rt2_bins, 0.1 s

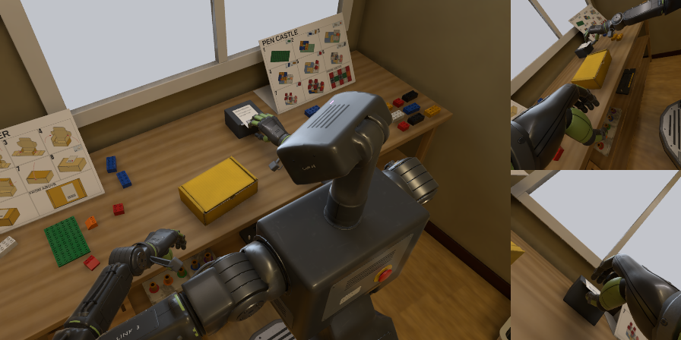R 666 -226 94, 81 7 -58, 56 19 81, 26, tips 15 27 124, 21 67 125, 4 67 125, -12 68 122, -27 70 109. L 340 237 105, -1 -20 -98, -69 71 -14, 46, tips 15 -16 124, 21 -77 125, 4 -77 125, -13 -78 122, -28 -80 109. Base. Camera -266 377 1082, 57 -37 -73, -55 -84 0

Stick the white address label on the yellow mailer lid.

0 128 121 125 136 123 118 186 128 128 128 128 128 128 128 128 128 128 128 128 128 128 128 128 128 128 128 128 128 132 128 128 128 128 128 128 128 128 128 128 128 128 128 128 128 128 128 128
